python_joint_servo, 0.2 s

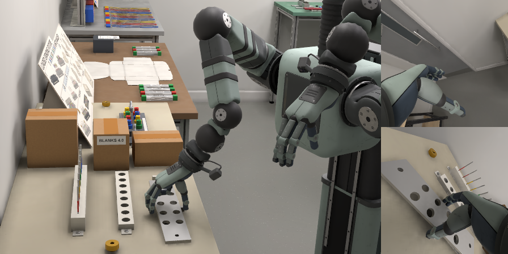R joints 125 -12 39 113 55 10 44, 462 -68 20, -3 -7 -100, 94 -34 -1, 72, tips 12 -3 105, 20 81 105, 6 82 106, -8 34 55. L joints 166 55 44 99 80 -13 -43, 470 383 330, 0 0 -100, -97 -23 0, 81, tips 13 10 103, 18 -89 104, 3 -89 105, -11 -90 102. Torso joints 728. Base. Camera 1155 1148 718, -49 -80 -33, -86 51 4
right.servo_j([2.185, -0.207, 0.688, 1.974, 0.954, 0.166, 0.761])
right.gripper.move(0.072)
right.move_thumb(0.012, -0.003, 0.105)
right.move_index(0.020, 0.081, 0.105)
right.move_middle(0.006, 0.082, 0.106)
right.move_ring(-0.008, 0.034, 0.055)
left.servo_j([2.895, 0.955, 0.769, 1.723, 1.394, -0.234, -0.752])
left.gripper.move(0.081)
left.move_thumb(0.013, 0.010, 0.103)
left.move_index(0.018, -0.089, 0.104)
left.move_middle(0.003, -0.089, 0.105)
left.move_ring(-0.011, -0.090, 0.102)
torso.move(0.728)
base.move(0.000, 0.000, 0.000)

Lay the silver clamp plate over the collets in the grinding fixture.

right.servo_j([2.185, -0.205, 0.686, 1.976, 0.952, 0.169, 0.761])
right.move_thumb(0.012, -0.002, 0.105)
right.move_index(0.019, 0.081, 0.105)
right.move_ring(-0.008, 0.034, 0.054)
